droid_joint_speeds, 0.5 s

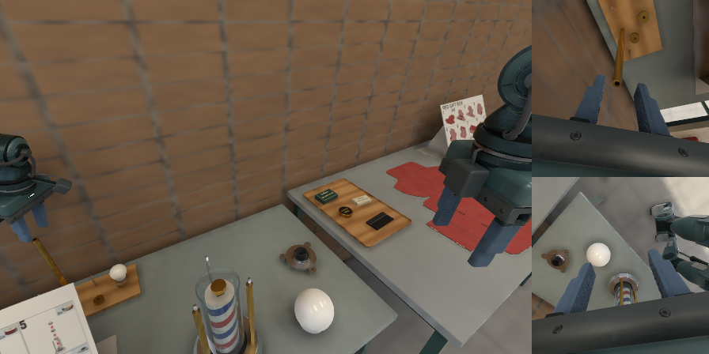R joints -1 140 5 124 -44 67 123, 330 -311 431, -1 0 -100, -100 9 0, 64. L joints 88 37 -95 37 -98 83 80, 616 461 271, 4 20 -98, -98 20 0, 36. Torso joints 453. Base. Head -8 32. Camera 118 -12 683, 84 -12 -53, -14 -99 0

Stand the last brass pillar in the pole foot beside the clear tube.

[0.00, 0.00, 0.00, 0.00, 0.00, 0.00, 0.00, 0.42, -0.11, -0.13, 0.01, -0.34, 0.01, -0.12, -0.17, 0.73, 0.000, 0.000, 0.000, 0.000, 0.00, 0.00]
